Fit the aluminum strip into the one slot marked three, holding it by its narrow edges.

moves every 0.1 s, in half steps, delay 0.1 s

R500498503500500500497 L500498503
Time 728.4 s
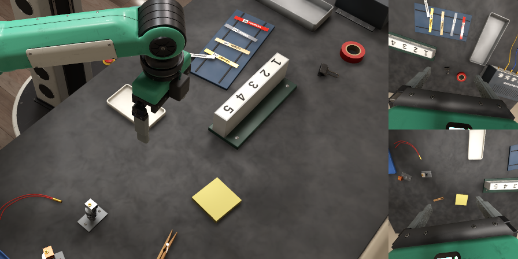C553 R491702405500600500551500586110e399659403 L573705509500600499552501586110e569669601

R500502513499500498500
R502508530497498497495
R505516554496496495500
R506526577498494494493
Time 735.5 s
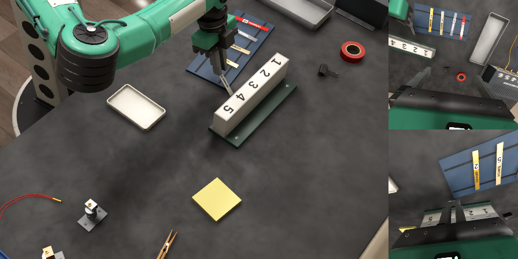C553 R523751479520597484563500578011e458674416 L573705509500600499552500586110e569669601

R493506498501528502500
R490510498501542502500e514510507
R489512496501550502500e514510507
R486512496504556502500e511514506
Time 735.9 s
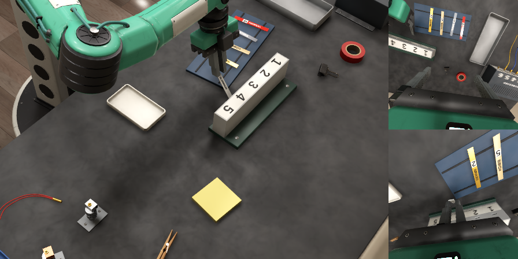C553 R522752479516597481576500565011e459676417 L573705509500600500552500586110e569669601

R485514497504556502500
R487510498503556500500 L497496500
R487512498503556500500
R487512498503558500500
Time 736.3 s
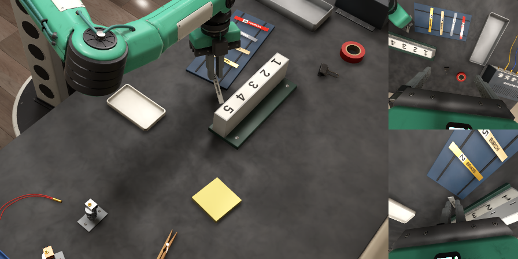C553 R519755478506598479596500528011e461679418 L573705509500600499552501586110e569669601

R487512498503556500500
R487512498504556499500
R486512499504556499500
R489512499503552497500
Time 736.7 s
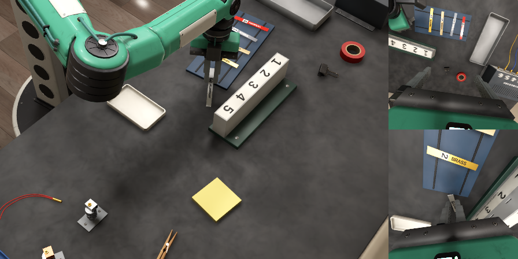C553 R517758477497598481599500485011e461684418 L573705509500600499552501586110e569669601

R490512501503546497500e496514498
R493508501502530499500e500504500
R496508501500516500500e500506500
R498508501
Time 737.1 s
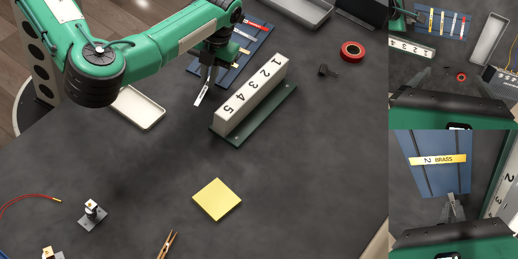C553 R515761477492599485589500454011e460686417 L573705509500600500552500586110e569670601

R498510501
R497508500502500499500
R497502500502500499517
hold
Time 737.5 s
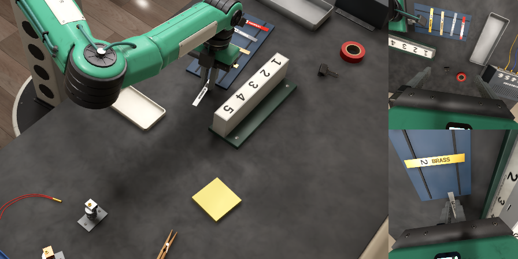C553 R515762477492599485587500452011e460688417 L573705509500600499552501586110e569669601

hold
hold
R498498501
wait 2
R495502494500500500497
R492504488500498500496
